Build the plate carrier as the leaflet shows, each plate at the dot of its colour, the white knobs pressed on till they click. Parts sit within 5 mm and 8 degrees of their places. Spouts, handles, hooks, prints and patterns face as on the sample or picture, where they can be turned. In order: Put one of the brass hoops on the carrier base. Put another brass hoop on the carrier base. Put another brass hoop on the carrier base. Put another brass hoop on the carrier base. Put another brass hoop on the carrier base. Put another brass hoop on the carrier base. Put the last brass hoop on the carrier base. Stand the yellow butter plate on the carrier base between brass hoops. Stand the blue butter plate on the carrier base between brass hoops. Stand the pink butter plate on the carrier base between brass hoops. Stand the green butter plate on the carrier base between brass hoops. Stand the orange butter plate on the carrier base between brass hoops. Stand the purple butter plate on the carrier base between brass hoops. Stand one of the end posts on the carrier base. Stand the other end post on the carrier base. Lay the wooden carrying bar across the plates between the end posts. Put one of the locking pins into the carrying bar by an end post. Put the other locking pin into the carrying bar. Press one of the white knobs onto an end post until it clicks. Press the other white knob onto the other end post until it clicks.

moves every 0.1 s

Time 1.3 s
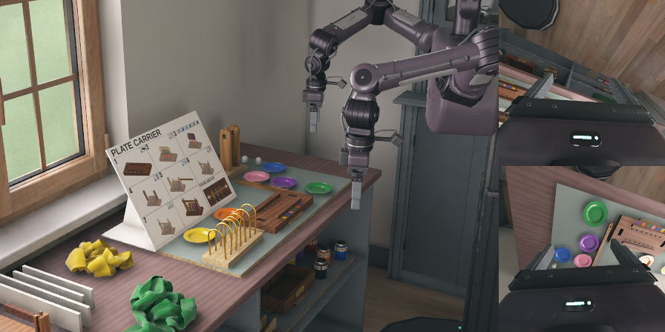C521 R556690823500600500483500401110e612597867 L565678646500600500483500401110e636585639

R501499501 L502499501
B501502499
B505508498
R501500500 B509517496
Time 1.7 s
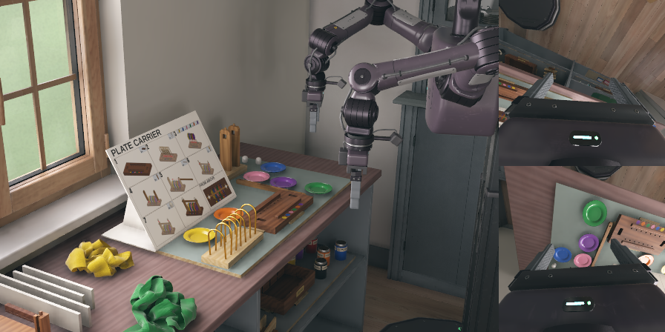C521 R555690822500600500482500402110e611597865 L564677645500600500483500402110e635585638

B514526494
B518533492
L499502496 B522539490
B525545489
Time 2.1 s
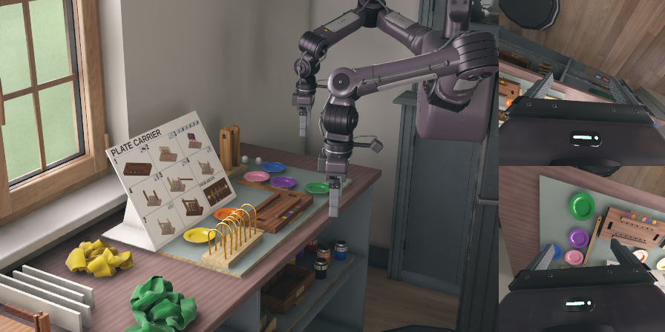C521 R545690811500600500480500402110e603597854 L549678634500600500480500402110e622585626

B527550488
B529554486
B531556485
B532557486
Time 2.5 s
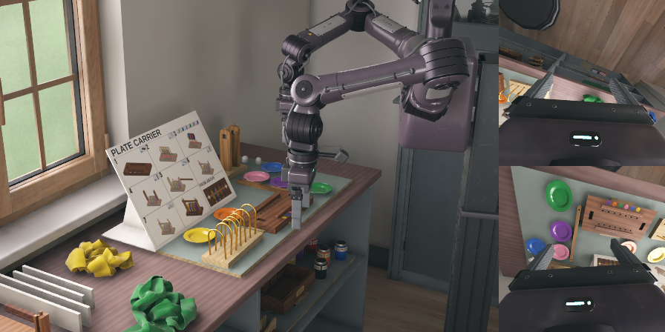C521 R530690794500600500476500403110e591597836 L526678617500600500476500403110e599585607

B532557486
B531556486
B530554486
B528550487
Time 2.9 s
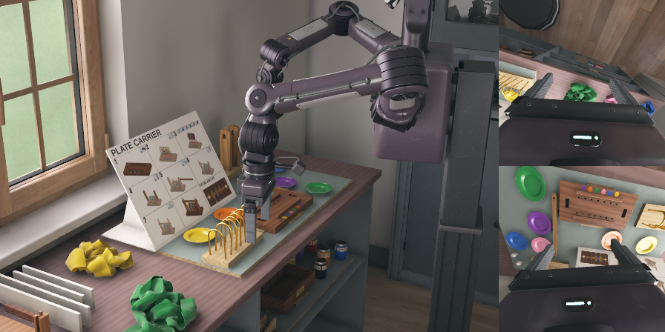C521 R514690778500600500471500404110e576597817 L502678601500600500472500404110e575585588

B525545489
B522540490
B518534492
B514527493
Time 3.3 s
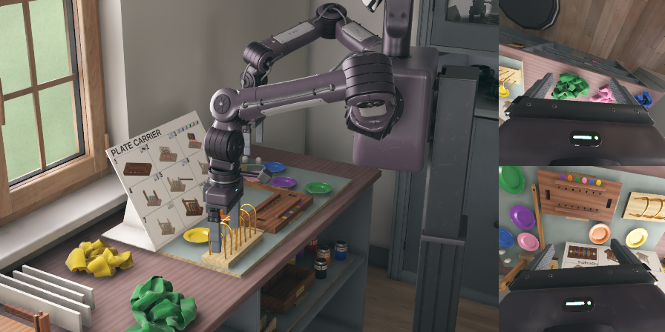C521 R502690768500600500469500405110e565597804 L485678591500600500469500405110e557585575

B510519495
B506510497
hold
hold
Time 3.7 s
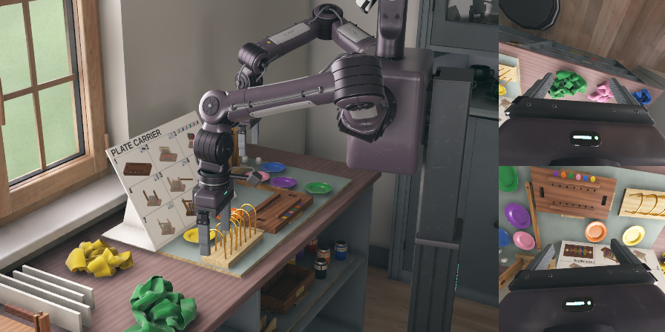C521 R500690766500600500468500405110e562597800 L482678589500600500468500405110e551585571

hold
hold
hold
hold
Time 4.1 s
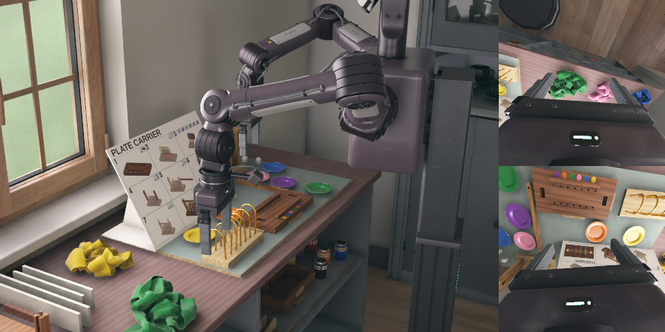C521 R500690766500600500468500405110e562597800 L482678589500600500468500405110e551585571

hold
hold
hold
hold
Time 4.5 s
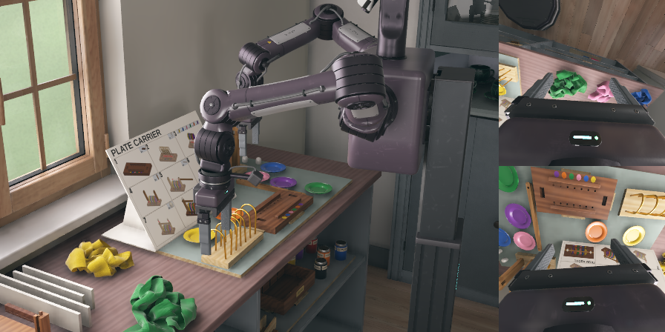C521 R500690766500600500468500405110e562597800 L482678589500600500468500405110e551585571

hold
hold
hold
hold
hold
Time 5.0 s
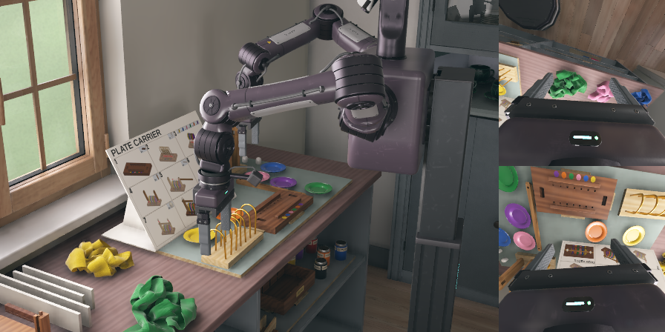C521 R500690766500600500468500405110e562597800 L482678589500600500468500405110e551585571

R502505492500492500461
R501510482499482501500
R501515473499474501500
R501519467499469501500
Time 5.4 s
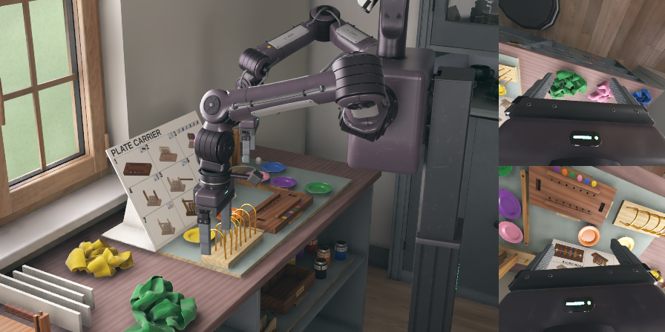C521 R500694758500600499492499400110e558598798 L482678589500600500468500405110e551585571

R501522463499465501500e478503482
R501522462498463502500e478503480
R502522462499463502500e478505479
R502522462499463502500e477507476
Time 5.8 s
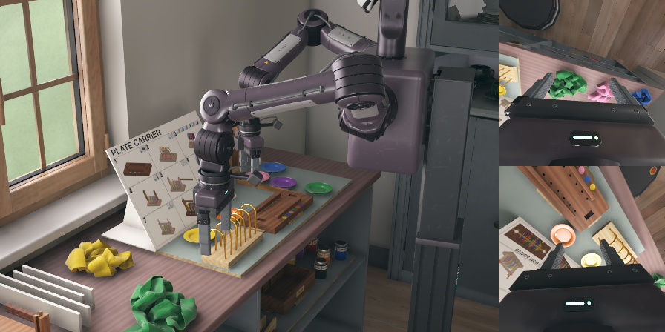C521 R500704741499600498546498411071e548600789 L482678589500600500468500405110e551585571

R502521463499465502500e479507476
R501520466499467503500e481507476
R501516472499472502500e484506478
R501512479499479502500e488505482
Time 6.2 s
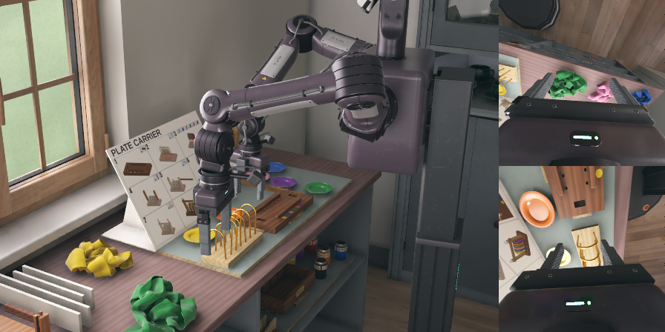C521 R500713726498600495583499444071e540603779 L482678589500600500468500405110e551585571

R501506489499489501500
hold
hold
hold
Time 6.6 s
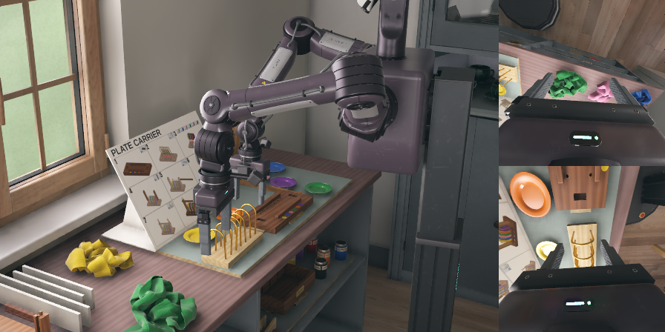C521 R500715723497600494588500453071e538603777 L482678589500600500468500405110e551585571

hold
R502499501
hold
R502499501
hold
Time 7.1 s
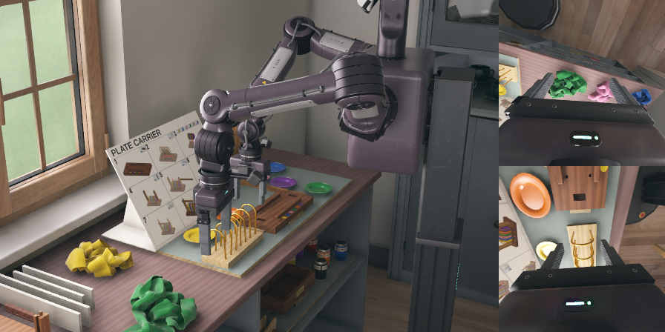C521 R500715723497600494588500453071e538603777 L482678589500600500468500405110e551585571

hold
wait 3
R501505499500500501500
R500511498
R500518498
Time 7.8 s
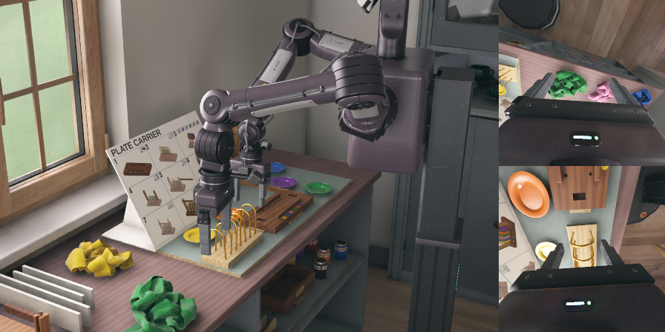C521 R500717723497600495588500453071e538605777 L482678589500600500468500405110e551585571

R500523498500499501500
R501522498
R501517500
R501508500
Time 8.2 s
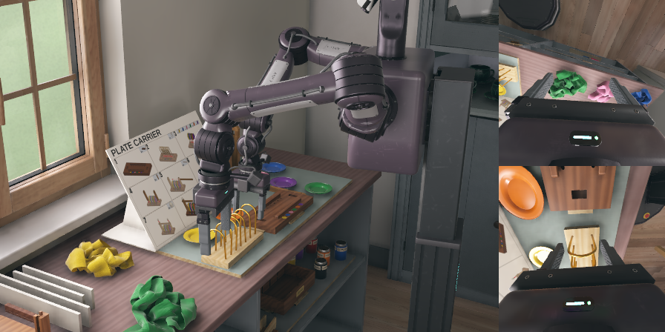C521 R499727722496600495588501453071e535611775 L482678589500600500468500405110e551585571

R501502500
hold
R501499501500500500474
hold
hold
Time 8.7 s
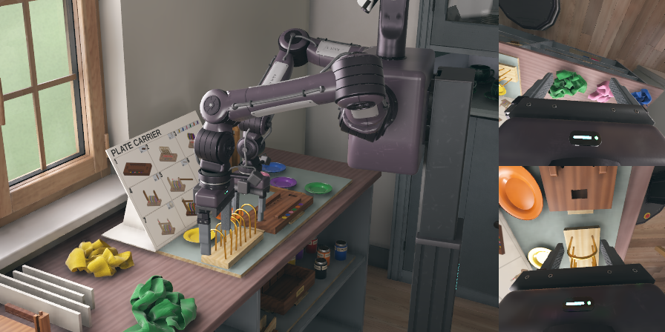C521 R499727722496600495588501453071e535612774 L482678589500600500468500405110e551585571

hold
hold
hold
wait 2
R502494500
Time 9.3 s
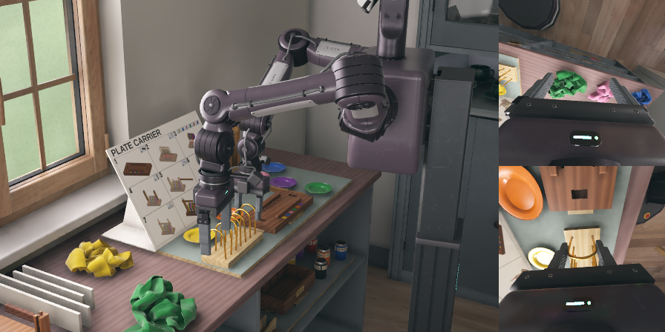C521 R499727722496600495588501453053e535612774 L482678589500600500468500405110e551585571

R502488501
R503483503e504488504
R504481506e506484506
R509482514
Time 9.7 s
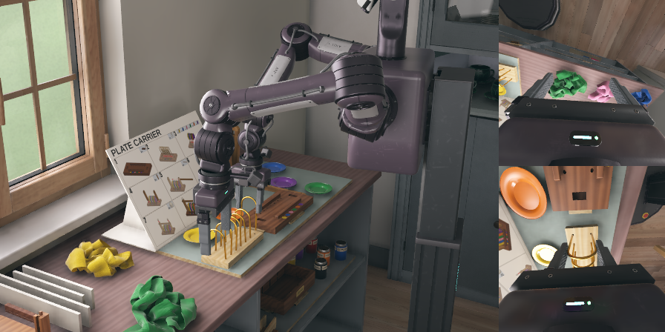C521 R500721723496600495588501453053e537607776 L482678589500600500468500405110e551585571

R514485524
R520490535500501500500
R524493542
R526495545500501499500e533504540
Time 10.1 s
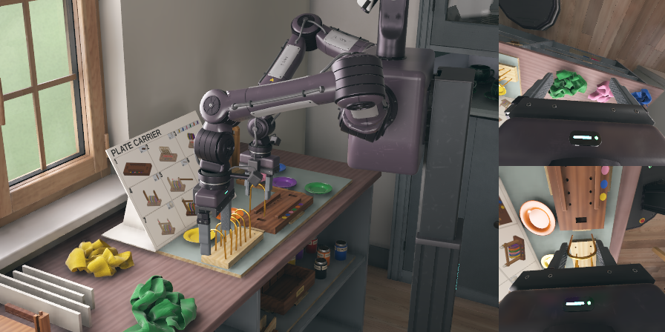C521 R508716737496600495588501453053e547602789 L482678589500600500468500405110e551585571

R527497546e538514542
R527498547501501500500e542515538
R527499547501501500500e547519535
R526499546e550520531
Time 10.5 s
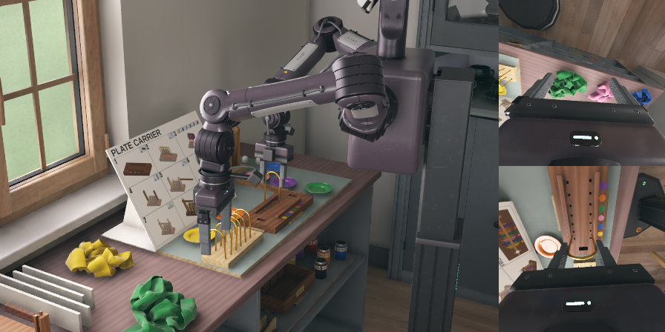C521 R519715757496600495587501451053e567609807 L482678589500600500468500405110e551585571

R526501546500501499500e549519524
R524504542e544513517
R520508535501501500500e535511511
R513511524e520511505
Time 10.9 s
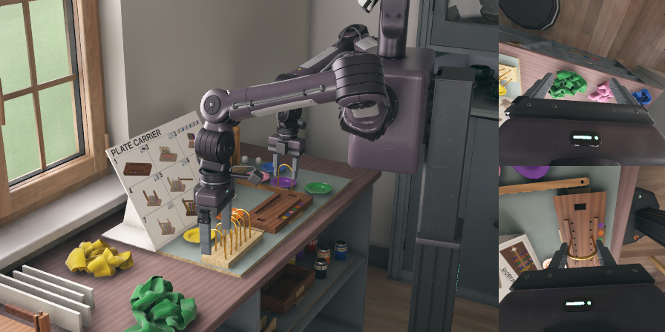C521 R530717775497600495587500450053e588616815 L482678589500600500468500405110e551585571

R508513513e509512502
R504512506
R502509502
R501504500
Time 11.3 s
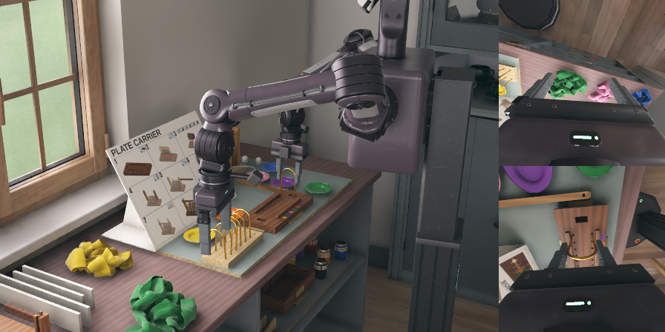C521 R532722779497600496587500450053e591619816 L482678589500600500468500405110e551585571

hold
hold
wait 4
R501501499
R501502499
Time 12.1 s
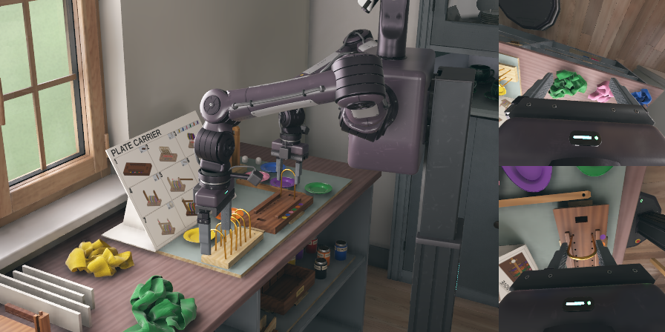C521 R532722779497600496587501450053e590619816 L482678589500600500468500405110e551585571

R502502500
R502502500
R501502499
R500502499
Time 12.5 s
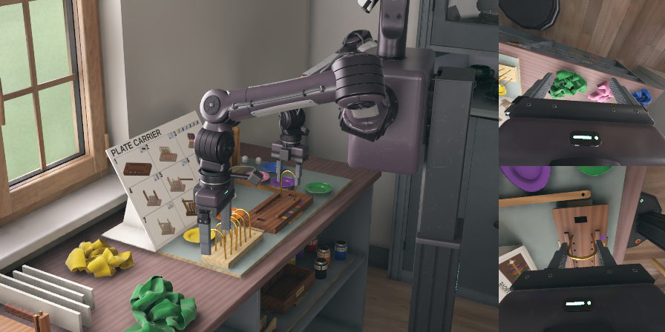C521 R532724779497600496587501450053e590620816 L482678589500600500468500405110e551585571

R501503499
R501506500
R501509500
R501511500
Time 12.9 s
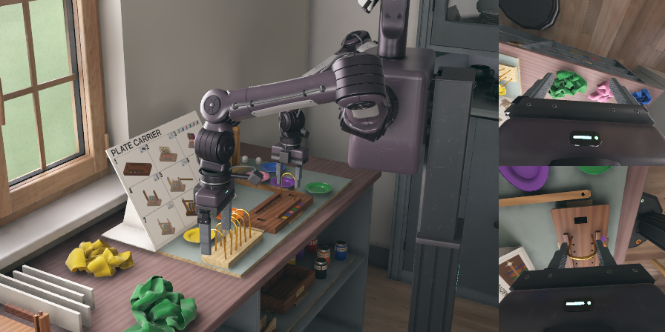C521 R532726778497600496587501450053e589620816 L482678589500600500468500405110e551585571

R501511500
R501509501
R501508501
hold
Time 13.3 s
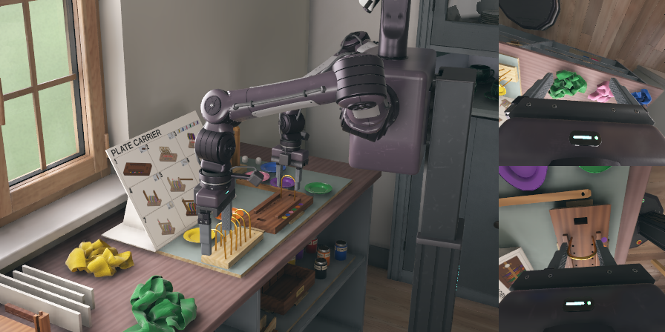C521 R532727778497600496587501450053e588621816 L482678589500600500468500405110e550585571

hold
hold
R502508503
R503508503
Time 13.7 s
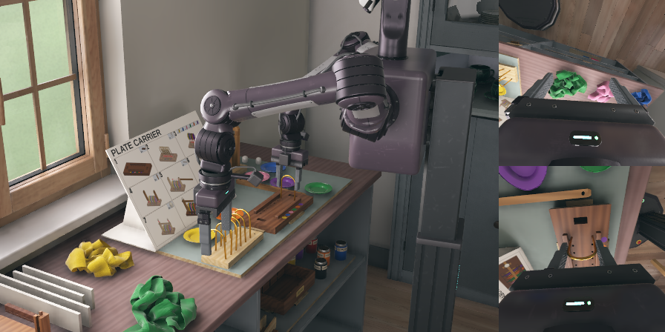C521 R532727778497600496587501450053e588621816 L482678589500600500468500405110e550585571

R502504503
R502501502500501500518
R501501501
hold
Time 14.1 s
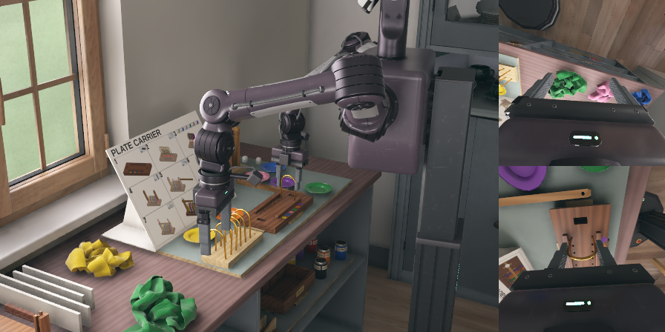C521 R532727778496600495587501450057e589621816 L482678589500600500468500405110e551585571

hold
R502499500
hold
R501498500
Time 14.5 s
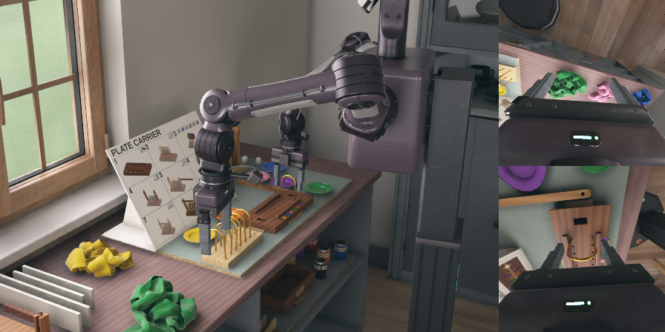C521 R532728778497600496586501450071e589621816 L482678589500600500468500405110e551585571

R501493501
R501487500
R500481499
R499476497
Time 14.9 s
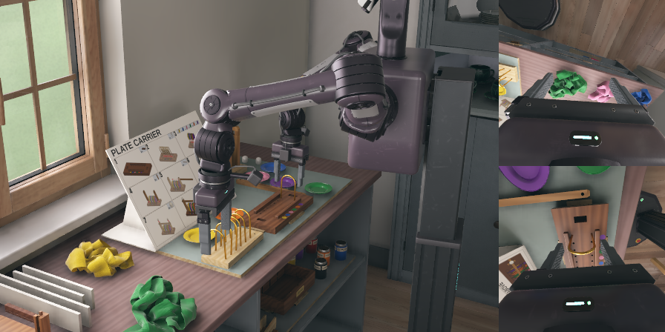C521 R532722778497600496586501450071e591620816 L482678589500600500468500405110e551585571

R495475489501500499500
R490479481e477488495
R484485471501499499500
R480491464502499499500
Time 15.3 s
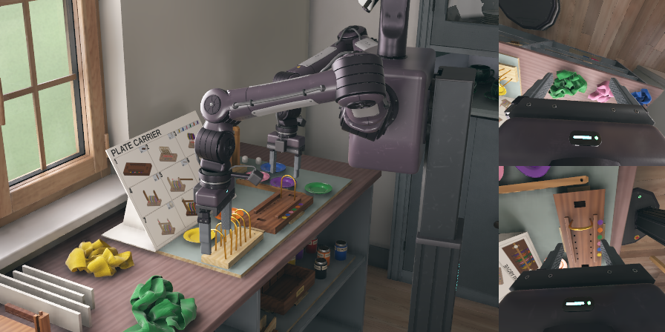C521 R527713770498600497587501450071e582616814 L482678589500600500468500405110e551585571

R479497459
R478499457502500499500
R477500457502499499500e449498470
R477500457501499499500e453498466
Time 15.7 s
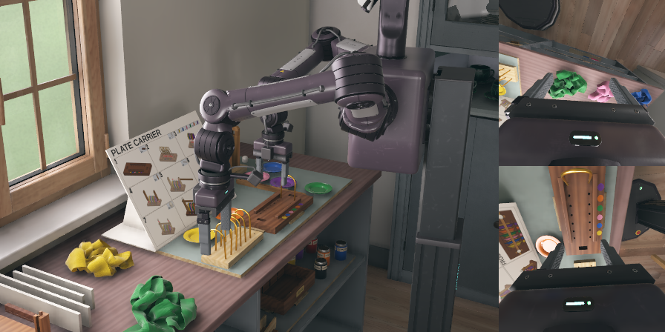C521 R516713752500600500587500451071e560615804 L482678589500600500468500405110e551585571

R478500458501500499500e458499464
R478500458502500499500e460492459
R477500458e463492454
R477500458501499499500e469500457
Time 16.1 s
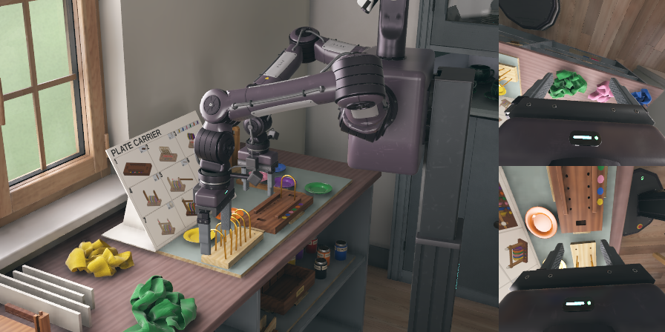C521 R505713733502600503587500451071e542612786 L482678589500600500468500405110e551585571

R479502460502499499500e473505456
R481503463e478500456
R485503470501500500500e484497461
R489503479e489500469
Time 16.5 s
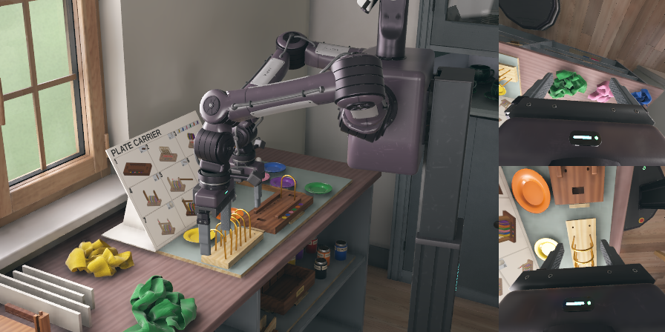C521 R496714716503600505588500452071e532612767 L482678589500600500468500405110e551585571

R495502490
R500501498
hold
hold
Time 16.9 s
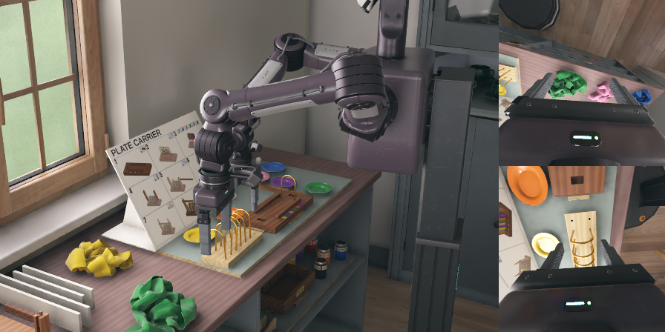C521 R495715713503600505588500452071e531613764 L482678589500600500468500405110e551585571

hold
hold
hold
hold
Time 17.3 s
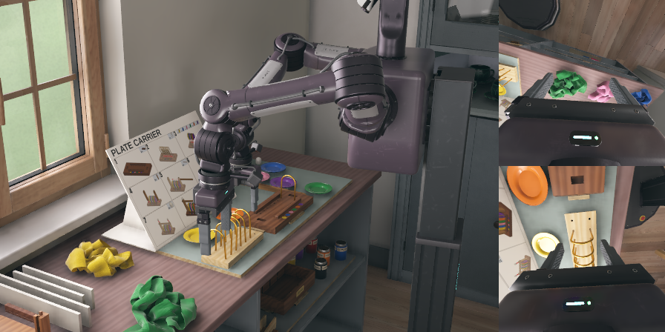C521 R494715713503600505588500452071e531613764 L482678589500600500468500405110e551585571

hold
R501505501500499500500
R502512502
R502518502500499500500
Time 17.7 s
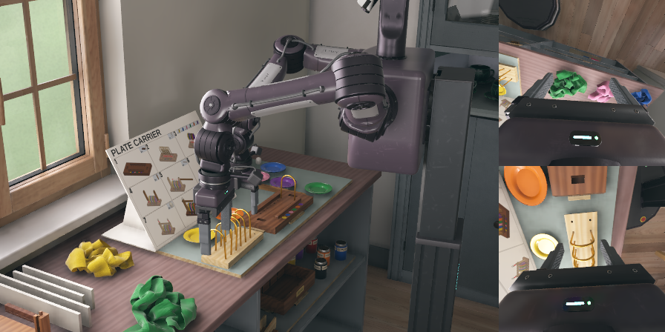C521 R495719714503600505588500452071e531614764 L482678589500600500468500405110e551585571

R502522501
R502521501
R502516502
R502508502
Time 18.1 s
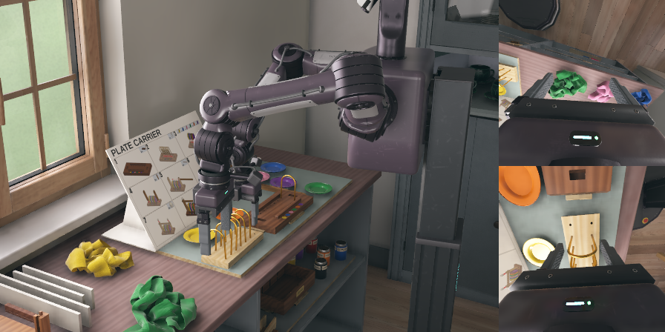C521 R495727714503600505588500453071e530620762 L482678589500600500468500405110e551585571

R502502501
hold
R501499500500500500473
hold
hold
